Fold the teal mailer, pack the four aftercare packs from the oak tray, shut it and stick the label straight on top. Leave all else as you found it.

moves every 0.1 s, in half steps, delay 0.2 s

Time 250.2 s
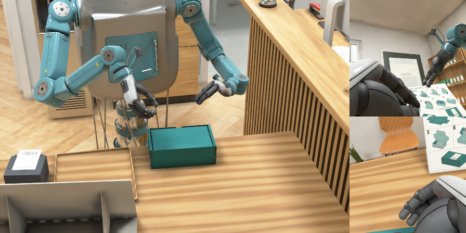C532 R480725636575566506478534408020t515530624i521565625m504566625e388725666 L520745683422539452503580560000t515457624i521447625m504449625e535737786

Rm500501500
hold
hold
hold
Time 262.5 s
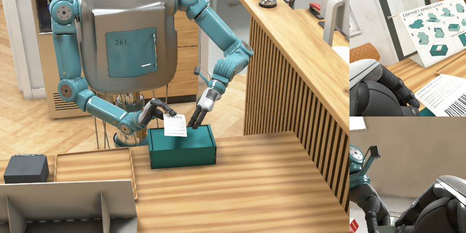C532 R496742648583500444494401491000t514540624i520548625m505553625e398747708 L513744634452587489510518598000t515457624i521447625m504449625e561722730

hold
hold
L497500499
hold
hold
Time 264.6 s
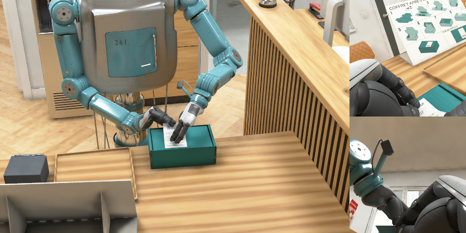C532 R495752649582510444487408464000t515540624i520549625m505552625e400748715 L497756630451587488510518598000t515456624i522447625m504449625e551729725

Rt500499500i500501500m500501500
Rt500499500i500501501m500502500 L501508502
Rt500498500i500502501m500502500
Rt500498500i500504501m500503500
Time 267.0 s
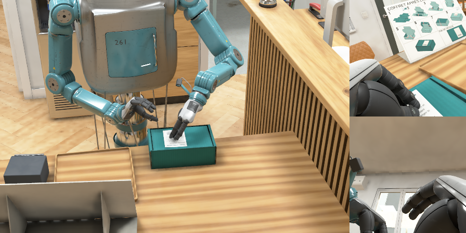C532 R474745657582510444487408464048t515515625i521579625m504579626e378747726 L497756636451587488509519598000t514457624i521447626m504450624e552730731

R429484496 L499490509i500502499
R430484498 L495490526
R433484499 L495496541
R459490499 L496510534
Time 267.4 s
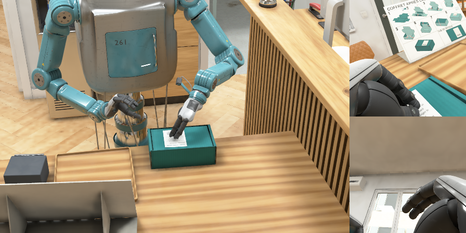C532 R459742656583510444487408464049t515515625i521579625m504579626e365743728 L496755639451587489510518598000t514457624i521447626m504449625e553730733

R487496499 L499518513
L501516502
L501508502
L502498504
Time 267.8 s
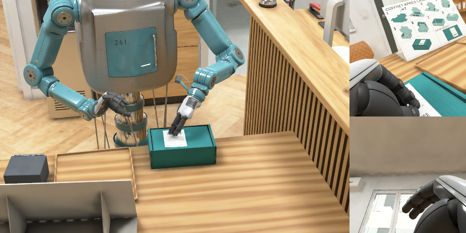C532 R454740656582510444487408464049t515515625i521579625m504579626e360741729 L496757643451586488510519598000t515457624i521447626m504450624e554731737

L499490509
L498490527
L496498543
L496510532
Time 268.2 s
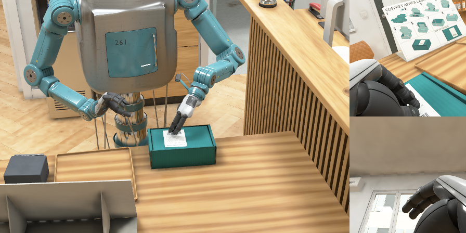C532 R454741656582510444487408464049t515515625i521579625m504579626e360741729 L496755646452587489510518598000t514457624i521447626m504449625e555731739

L499518513
L499516503
L501506502
L499492503
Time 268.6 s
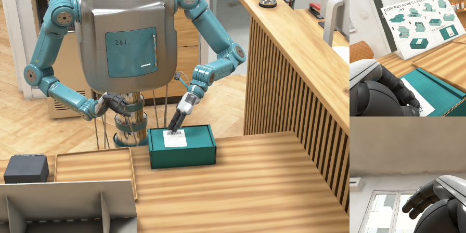C532 R454741656582510444487408464049t515515625i521579625m504579626e360741729 L495757650451587488509519598000t514457624i521447626m504450624e556732743

L502474506
L512456514t500504500i500497500m500495500
L524452527t500516501i500488500m500488501
L532460537t500523501i501483501m499475503
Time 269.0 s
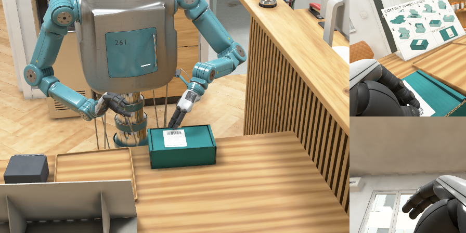C532 R454741656582510444487408464049t515515625i521579625m504579626e360741729 L496752652452587488509518598000t514457624i521446626m504448625e558730743

L537468543t501520500i500483500m500482500
L538474547m501489499
L537480550i499495499
L536482552
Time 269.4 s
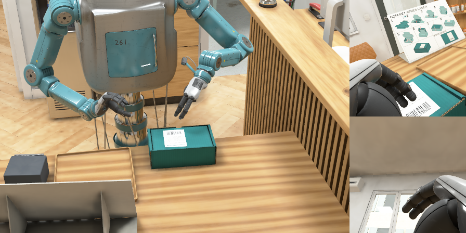C532 R454741656582510444487408464049t515515625i521579625m504579626e360741729 L504744661452587488509518598037t515479624i522428626m504427626e566723752

L533482549
L520488528
hold
L500500500
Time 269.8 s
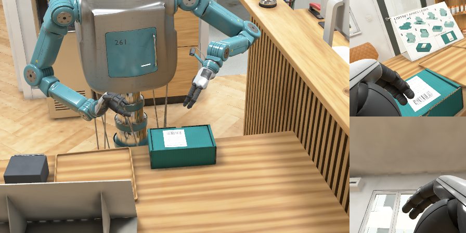C532 R454740656582510444487408464049t515515625i521579625m504579626e360741729 L511741670452587488509518598040t515481624i521426625m504426626e573714762

hold
hold
hold
hold
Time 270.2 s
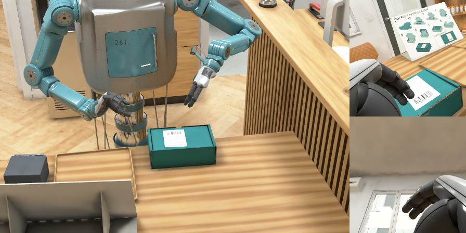C532 R454741656582510444487408464049t515515625i521579625m504579626e360741729 L511741670451587489510518598040t515481624i521426625m504426626e573714762

hold
hold
hold
hold
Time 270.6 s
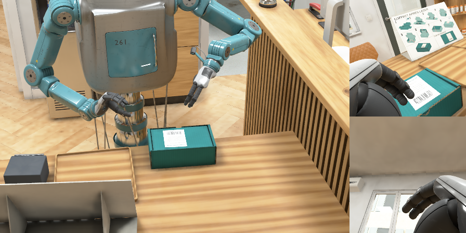C532 R454741656582510444487408464049t515515625i521579625m504579626e360741729 L511741670451587489510518598040t515481624i521426625m504426626e573714762

hold
hold
hold
hold
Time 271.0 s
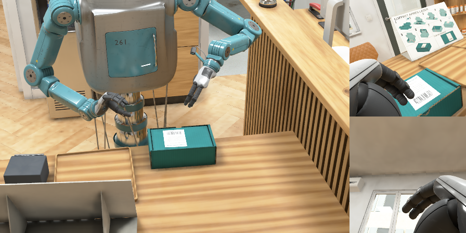C532 R454741656582510444487408464049t515515625i521579625m504579626e360741729 L511741670451587489510518598040t515481624i521426625m504426626e573714762

done
